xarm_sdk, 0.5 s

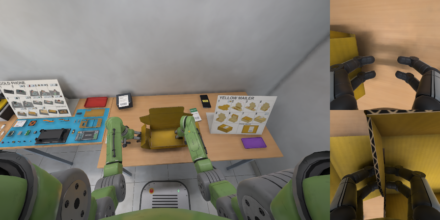R 466 -126 5, 11 0 -99, -6 100 -1, 0, tips 19 -9 129, 18 5 129, -18 7 129, -18 -8 130. L 425 214 31, 2 -25 -97, -6 96 -26, 44, tips 19 32 130, 18 -28 129, -18 -28 130, -18 32 131. Base. Head 0 55. Camera 101 3 863, 57 0 -82, 0 -100 0
right.set_servo_cartesian([466.5, -125.9, 4.9, -179.6, 6.4, -176.5])
right.set_gripper_position(0)
right.move_thumb(19.0, -8.8, 129.4)
right.move_index(18.4, 4.8, 128.8)
right.move_middle(-18.4, 6.9, 129.1)
right.move_ring(-18.4, -8.0, 129.9)
left.set_servo_cartesian([425.4, 214.4, 30.6, -165.2, 0.1, -176.2])
left.set_gripper_position(300)
left.move_thumb(18.8, 32.1, 130.2)
left.move_index(18.4, -28.4, 129.5)
left.move_middle(-18.4, -27.6, 129.6)
left.move_ring(-18.4, 31.6, 130.7)
base.move(0.0, 0.0, 0.0)
head.move(0.0, 55.0)

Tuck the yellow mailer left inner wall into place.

right.set_servo_cartesian([464.9, -126.1, -2.7, -179.8, 5.9, -176.3])
right.move_thumb(18.8, -3.0, 125.6)
right.move_index(18.4, -4.8, 123.6)
right.move_middle(-18.4, -6.0, 121.8)
right.move_ring(-18.4, 5.7, 123.1)
left.set_servo_cartesian([430.2, 137.2, 69.6, -163.1, -0.4, -176.1])
left.set_gripper_position(337)
left.move_index(18.4, -33.4, 131.5)
left.move_middle(-18.4, -34.8, 131.6)
left.move_ring(-18.4, 31.1, 130.7)
base.move(0.0, -0.2, 0.0)
